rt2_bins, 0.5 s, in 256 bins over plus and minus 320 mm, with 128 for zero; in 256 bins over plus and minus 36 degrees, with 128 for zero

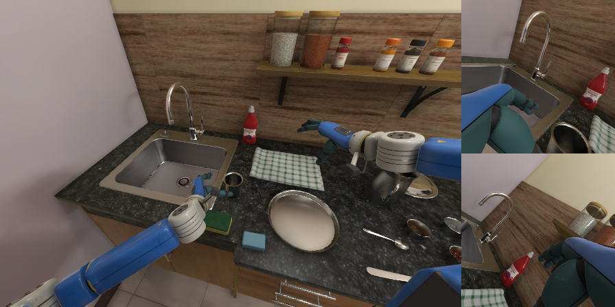R 559 -337 1084, 52 16 -84, 80 26 55, 96, tips 16 -13 123, 22 106 124, 4 107 126. L 568 -37 938, 47 -73 -50, -84 -54 -1, 96, tips 15 12 123, 21 -104 125, 4 -106 125. Base. Head -9 38. Camera 138 -15 1420, 77 -12 -62, -15 -99 0

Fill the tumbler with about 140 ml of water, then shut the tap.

0 128 128 128 128 128 128 0 128 128 128 128 128 128 128 128 128 130 124 124 128 128 128 37 128 124 129 128 133 129 128 133 128 128 128 128 128 128
